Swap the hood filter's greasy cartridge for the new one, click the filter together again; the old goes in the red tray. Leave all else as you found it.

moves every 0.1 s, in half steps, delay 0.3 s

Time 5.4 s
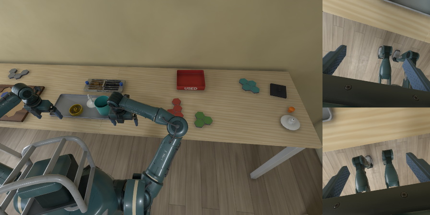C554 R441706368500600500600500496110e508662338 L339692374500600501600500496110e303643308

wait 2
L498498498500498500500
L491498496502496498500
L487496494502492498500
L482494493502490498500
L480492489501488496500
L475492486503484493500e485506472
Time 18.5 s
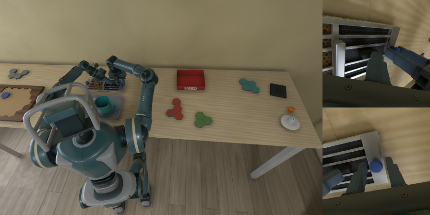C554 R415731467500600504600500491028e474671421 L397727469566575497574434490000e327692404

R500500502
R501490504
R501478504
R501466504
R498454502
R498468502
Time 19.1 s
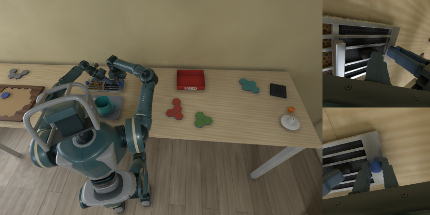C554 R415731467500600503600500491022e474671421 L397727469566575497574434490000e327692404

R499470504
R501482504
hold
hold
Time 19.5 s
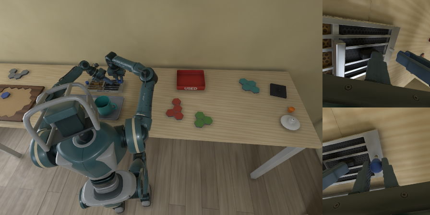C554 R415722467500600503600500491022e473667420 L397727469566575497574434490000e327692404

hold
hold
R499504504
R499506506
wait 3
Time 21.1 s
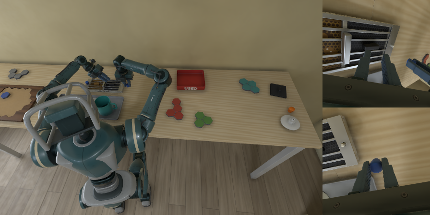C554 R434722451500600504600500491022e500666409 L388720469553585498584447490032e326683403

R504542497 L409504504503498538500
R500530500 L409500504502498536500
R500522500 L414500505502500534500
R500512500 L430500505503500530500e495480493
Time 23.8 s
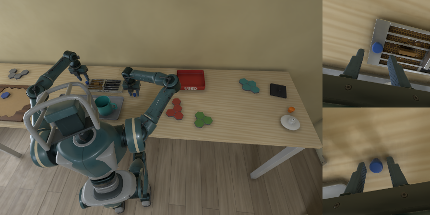C554 R440736446501600503600500491042e505671408 L348721471500600503600500490046e323673399

R500464500
R487444504501500504460
R456438514500500512460
R427450523502498520463
R406476531502498524500e454498527
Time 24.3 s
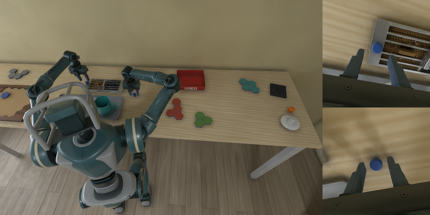C554 R440731446500600504600500491041e504669408 L348721471500600503600500490046e323673399

R395496535503500528500e447508532
R391502536501500530500e446512530
R391502536501498530500
R391500536503498530500
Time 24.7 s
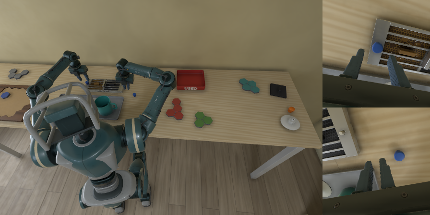C554 R423722452485599505598516492005e495668413 L348721471500600503600500490046e323673399

R391500536503500530500
R392500534503500530500
R393500536503500530500
R393500536503500530500
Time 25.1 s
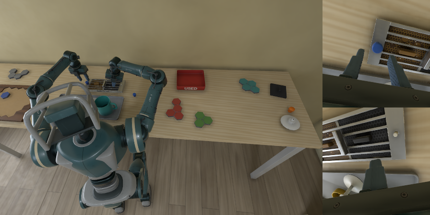C554 R399722460463593506593537493000e482673420 L348721471500600503600500490046e323673399

R402500532503498528500e435530514
R421500526502500522500
R446500518503500516500
R475500509
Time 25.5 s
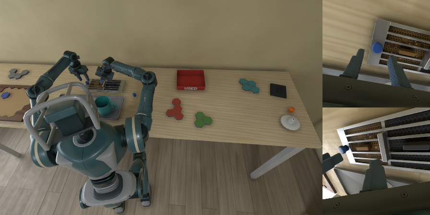C554 R375722468444582507582557494000e467681424 L348721471500600503600500490046e323673399

hold
hold
hold
hold
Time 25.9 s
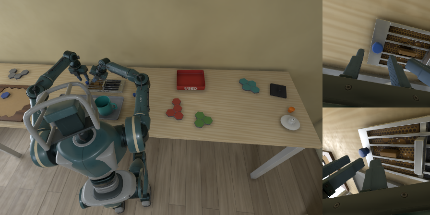C554 R366722471436577508577564496000e462683424 L348721471500600503600500490046e323673399

hold
R500498500
L498500500
R500498498
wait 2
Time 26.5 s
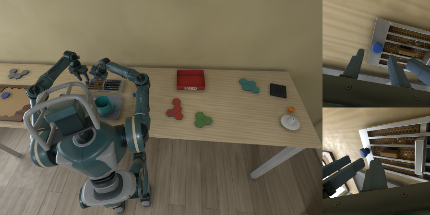C554 R366722471436577508577564496000e462683424 L348721471500600503600500490046e323673399

R503516506500502502500 L503520508
R504532511 L504540513
R502538510 L504546511
R501534504 L501538504
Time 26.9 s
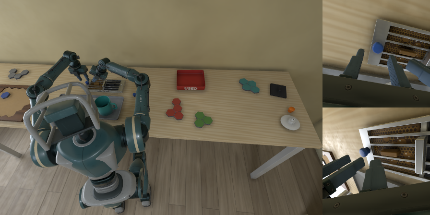C554 R366723471436576509576564496000e463684424 L348722472500600503600500490046e323674400

R500530500 L500520500502500500500
R502534500
R502536500
R502538500497500494500
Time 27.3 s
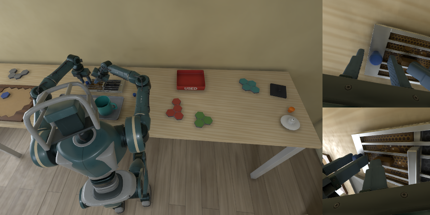C554 R366728472435575509575566496000e463687425 L349730473500600504600500490046e323678401

L498504502500500500460
L498502502500500500460
L498502502498500500460
L501502504498500500467
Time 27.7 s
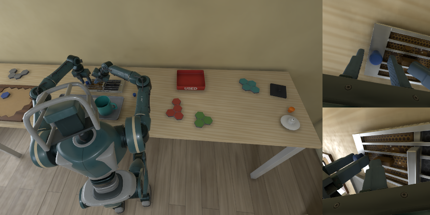C554 R366728473434574510574567496000e464688425 L349730473500600504600500490042e323678401

hold
hold
L501498504
L501486504
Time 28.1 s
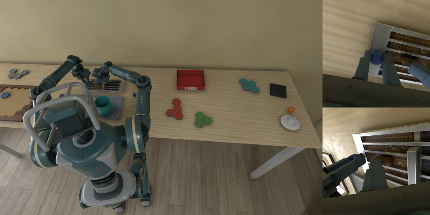C554 R366728473434574510574567496000e464688425 L349730473500600504600500491022e323678401

L501474504
L501462504
L500468502
L499470504
L498474502
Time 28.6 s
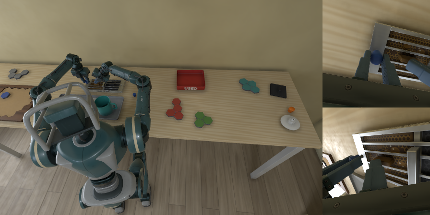C554 R366728473434574510574567496000e464688425 L349725473500600504600500490022e324676401

L498490502
hold
hold
hold
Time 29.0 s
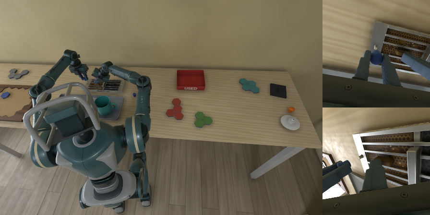C554 R366728473434574510574567495000e464688425 L349719473500600504600500490022e325674401

hold
hold
L499506506
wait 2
L499504504
hold
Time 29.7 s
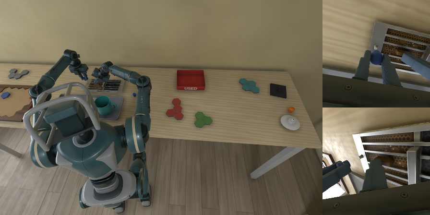C554 R366728473434574510574567495000e464688425 L349720473500600504600500490022e326674401

hold
R502520500 L480504504
R502496500499500492534 L458506505
R504474499498500488500 L440516507e478506492
R510454498499500486500 L432526506e479508494
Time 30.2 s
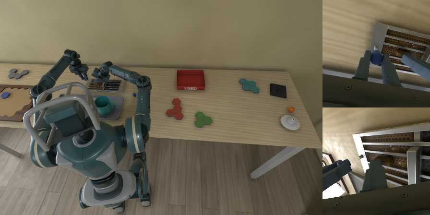C554 R366728473434575509575566495000e463688425 L348720474500600504600500490022e325675401

R517464495498500478500 L448542503
R524490496496502468500 L476556502
R528504495498502464500 L494550501
R530506495498500464500 L500534500
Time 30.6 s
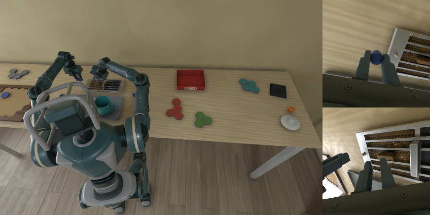C554 R368721472443582508582557494026e460681424 L335726475500600504600500490022e321677400

R531504494498500464500 L502524500
R530504495497502462500 L500522500
R530504495497502462500 L500514500
R530502495498500464500
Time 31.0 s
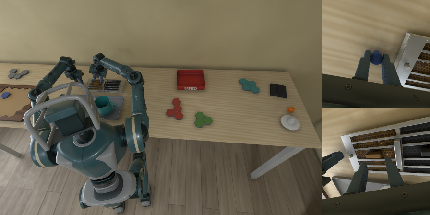C554 R375722471468594506594533492034e452675422 L334735475500600504600500490022e319681400

R526502497499500470500
R518502497498502476500
R510500498499502486500
R504500499499500494500
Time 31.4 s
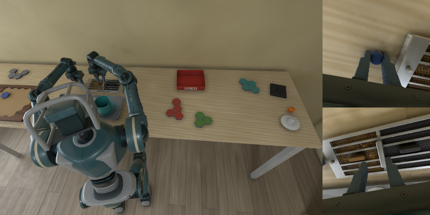C554 R381722469494600504599507491034e442673419 L334735475500600504600500491022e319682400

hold
hold
hold
hold
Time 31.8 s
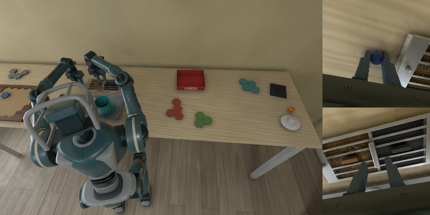C554 R383722469500600503600500490034e439673418 L334735475500600504600500491022e319682400

R498504502
hold
R498502500
hold
hold
L500500500
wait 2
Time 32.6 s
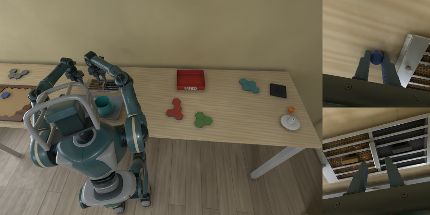C554 R382723469500600503600500490034e438673418 L334735475500600504600500491022e319682400

hold
hold
L500500500500500500520
hold
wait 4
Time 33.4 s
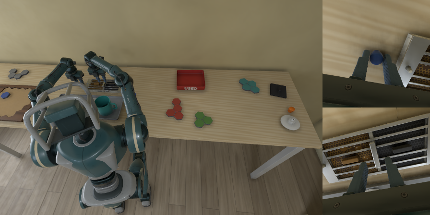C554 R382723469500600503600500490034e438673418 L334735475500600504600500491036e319682400

R501512504 L500490500
R498530511 L500470500
R498540511 L500448502
R499538504 L500430502
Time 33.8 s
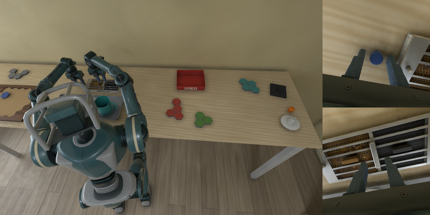C554 R382724469500600503600500490034e438674418 L334735475500600504600500491042e319682400

R502528502 L500430500
R500512500 L502444500
L500466500
L500486500
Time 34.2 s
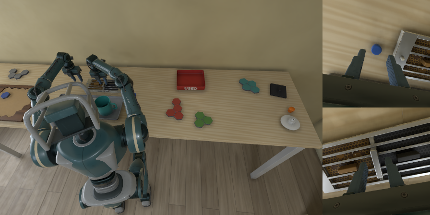C554 R382731471500600503600500490034e438678419 L334721475500600504600500490042e322676400

hold
hold
R500500500500498500466
hold
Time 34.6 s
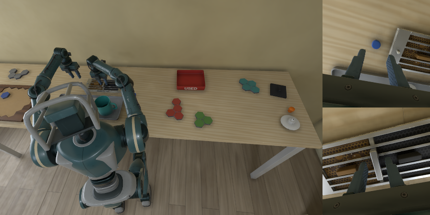C554 R382732471500600503600500490034e438678419 L334716475500600504600500490042e324674400

hold
hold
hold
hold
hold
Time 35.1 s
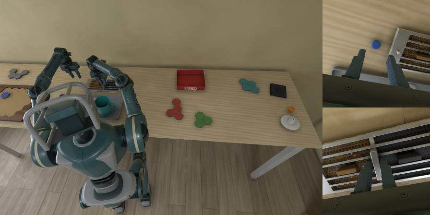C554 R382732471500600503600500491012e438678419 L334716475500600504600500490042e324674400

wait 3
R502500500 L500496498
hold
L500498498
R500498500
hold
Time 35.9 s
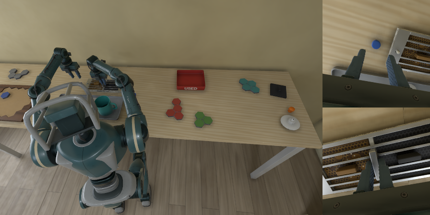C554 R382732471500600503600500491011e438678419 L334716475500600504600500490042e323674400

hold
R500484500
R500464500 L502500500500500500518
R518454501502506500500 L520504496
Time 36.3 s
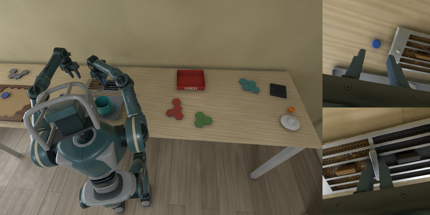C554 R382731471500600503600500491011e438678419 L334716475500600504600500491042e323674400

R547456504502514500500 L544508494
R579470508500522500500 L567514490e504494497
R597488509498526500500 L585518487e513492502
R607498509498528500500 L593518485e519500505
